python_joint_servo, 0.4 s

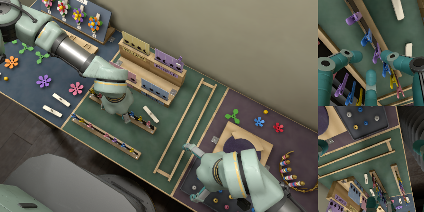R joints 79 59 -75 136 -125 106 94, 366 -219 199, 6 17 -98, -62 78 9, 135, tips 0 -76 146, 65 37 147, -65 38 146. L joints 92 26 -114 114 -122 82 66, 420 95 87, 0 1 -100, 100 1 0, 31, tips 0 25 147, 20 -12 147, -19 -11 147. Torso joints 409. Base. Camera 224 -139 897, 32 16 -93, 51 -86 3
right.servo_j([1.370, 1.038, -1.311, 2.371, -2.188, 1.848, 1.637])
right.gripper.move(0.135)
right.move_thumb(0.000, -0.076, 0.146)
right.move_index(0.065, 0.037, 0.147)
right.move_middle(-0.065, 0.038, 0.146)
left.servo_j([1.605, 0.453, -1.982, 1.988, -2.125, 1.423, 1.158])
left.gripper.move(0.031)
left.move_thumb(0.000, 0.025, 0.147)
left.move_index(0.020, -0.012, 0.147)
left.move_middle(-0.019, -0.011, 0.147)
torso.move(0.409)
base.move(0.000, 0.000, 0.000)

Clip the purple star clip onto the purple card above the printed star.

right.move_middle(-0.066, 0.038, 0.146)
left.gripper.move(0.021)
left.move_thumb(0.000, 0.026, 0.147)
left.move_index(0.013, -0.007, 0.147)
left.move_middle(-0.011, -0.006, 0.147)
